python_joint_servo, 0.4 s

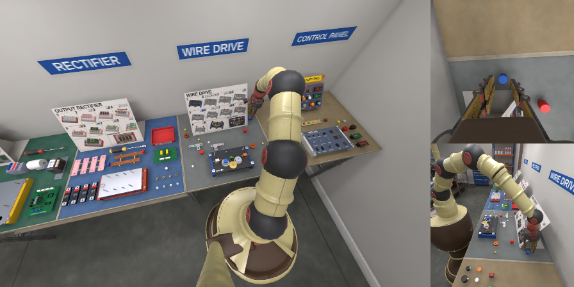R joints 22 38 25 69 2 44 68, 703 -259 902, 8 0 -100, -100 3 -8, 39. Torso joints 254. Base. Camera 46 173 1730, 49 -12 -86, -23 -97 0
arm.servo_j([0.380, 0.669, 0.429, 1.197, 0.043, 0.766, 1.188])
arm.gripper.move(0.039)
torso.move(0.254)
base.move(0.000, 0.000, 0.000)

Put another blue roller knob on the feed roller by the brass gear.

arm.servo_j([0.383, 0.699, 0.440, 1.186, 0.045, 0.735, 1.184])
